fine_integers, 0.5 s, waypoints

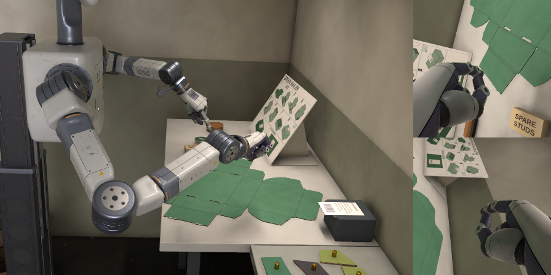R 621 -145 191, 66 22 -72, 22 85 47, 0, tips 32 78 94, 29 110 122, 5 40 64, -10 38 59, -22 38 55. L 448 350 134, 15 31 -94, -83 56 5, 0, tips 33 -78 94, 29 -110 121, 5 -40 64, -10 -37 59, -21 -37 54. Base. Camera 348 -1442 745, 7 93 -35, 100 -6 5
62068,-14474,19111,5020,23752,4974,0,3249,7768,9408,2870,10967,12151,530,4039,6416,-997,3759,5854,-2184,3751,5450,44791,35015,13413,-13250,25142,3002,0,3308,-7820,9398,2871,-11006,12135,537,-4008,6383,-961,-3718,5887,-2145,-3719,5440,0,0,0

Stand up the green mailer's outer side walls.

54239,-18877,13589,4779,27693,2939,0,3248,7764,9403,2921,10980,12157,529,3943,6501,-1002,3762,5833,-2214,3785,5472,44780,35009,13388,-13330,25178,3046,0,3307,-7814,9394,2856,-11049,12140,532,-4000,6431,-965,-3741,5837,-2124,-3722,5443,-1,10,-1
